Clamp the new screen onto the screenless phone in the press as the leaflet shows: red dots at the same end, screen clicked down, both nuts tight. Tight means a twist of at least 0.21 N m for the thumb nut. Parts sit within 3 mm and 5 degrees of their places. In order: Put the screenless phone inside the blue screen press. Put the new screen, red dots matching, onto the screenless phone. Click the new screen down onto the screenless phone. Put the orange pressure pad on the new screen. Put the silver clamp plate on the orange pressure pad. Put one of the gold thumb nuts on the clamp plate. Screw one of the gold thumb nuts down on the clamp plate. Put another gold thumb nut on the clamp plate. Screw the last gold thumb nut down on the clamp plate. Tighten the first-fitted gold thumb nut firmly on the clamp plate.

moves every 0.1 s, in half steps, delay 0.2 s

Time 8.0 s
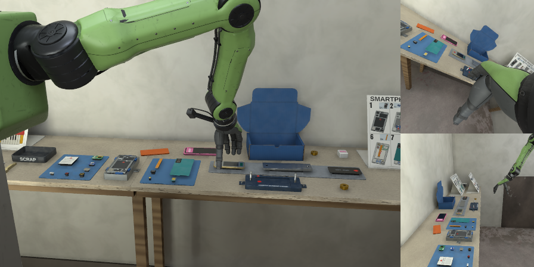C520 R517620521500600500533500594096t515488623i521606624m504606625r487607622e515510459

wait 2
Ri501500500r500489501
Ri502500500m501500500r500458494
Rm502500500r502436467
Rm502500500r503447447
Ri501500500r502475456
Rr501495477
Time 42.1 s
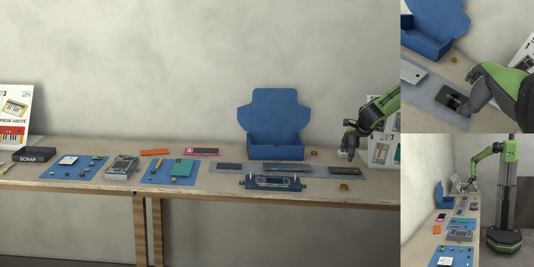C520 R641652607491599505510496599068t515505624i524588625m506588625r490540566e696555571

R497500500
hold
hold
hold
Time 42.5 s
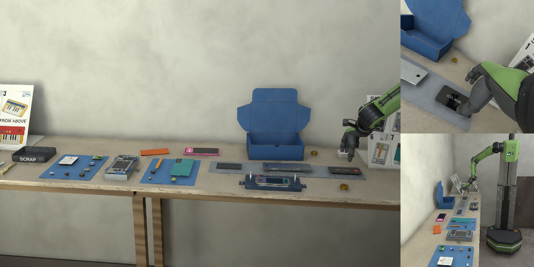C520 R640652607491599505510496599068t515505624i524588625m506588625r490540566e696555571

R497534502498500494500
R496566505495500489500
R494568502493500490500
R496550501495498493500
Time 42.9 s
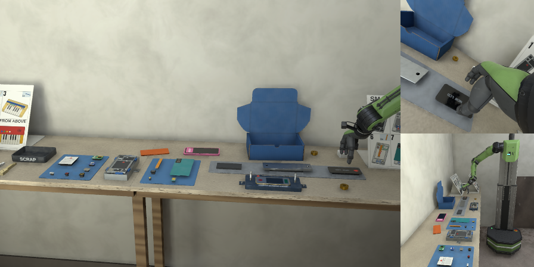C520 R640657607494600504510497599068t515505624i524588625m506588625r490540566e696558569

R497534502497500495500
R500522503498500497500
R498514501498500497500
R500510500
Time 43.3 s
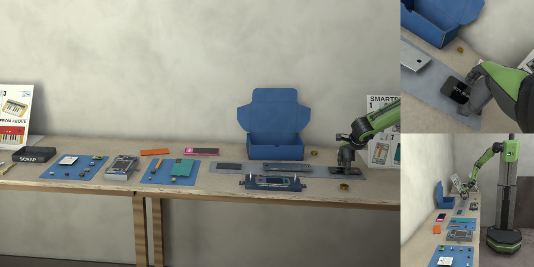C520 R640667607499600500510500599068t515505624i524588625m506588625r490540566e692571561

hold
hold
hold
hold
hold
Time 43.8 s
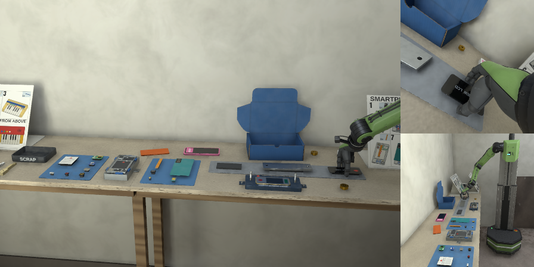C520 R640668607500600500510500600068t515505624i524588625m506588625r490540566e691573560

R503502498t500506500i500495500m500495500
R505502497
R505502497500502500500t500506500i500495500
R502502499t500505500i500495500m500495500
Rt500504500m500495500
Ri500498500m500499500
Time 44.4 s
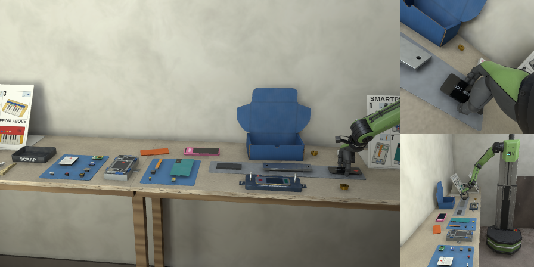C520 R640668607500600500511500599058t515511624i524583625m506584625r490540566e691573560

Rt500505500i499497500m500498500r500500497
Rm500499500
Rt500506500i500496500m500498500r500500497
Rm500497500r500500497
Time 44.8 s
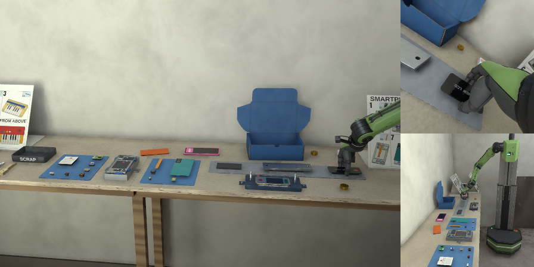C520 R640668607500600500511500599054t515513624i524582625m506582625r490540564e691573560

hold
R500500497i500496500r500501497
R500492497
R500482500502500503500
R500468500503498505500
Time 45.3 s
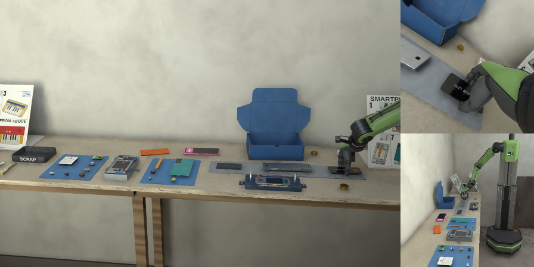C520 R640668607500600500511500599054t515513624i524582626m506582625r490541560e692573560

R502456499505498507500
R502438499506498508500
R502430499505498511500
R500452497
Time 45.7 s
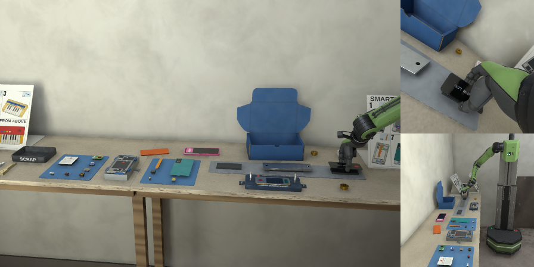C520 R640660607496600503510498599054t515513625i524581626m506582625r490541559e695563566

R500482497501500504500
R499498498
hold
hold
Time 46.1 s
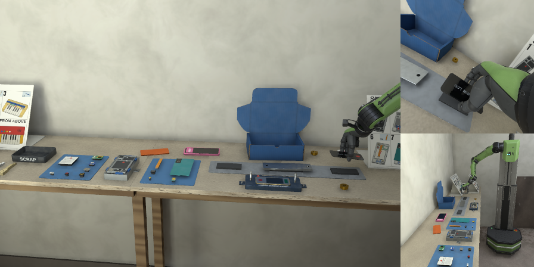C520 R640652607491600505509496599054t515513625i524581626m506582625r490541559e696555571

hold
hold
R477490512501486502500
R454480525501472502500
R442474532502464503500
